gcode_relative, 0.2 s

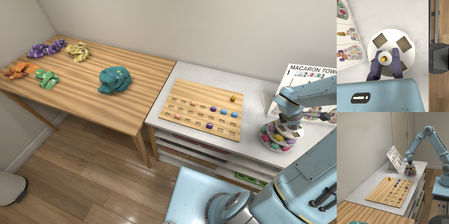R 496 -215 151, 4 -61 -79, -100 -6 0, 22. Base. Camera 8 209 712, 54 20 -82, 34 -94 0

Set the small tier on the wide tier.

G91 G1 X0.9 Y0.3 Z-3.4 A0.0 B0.0 C0.0 S37.9
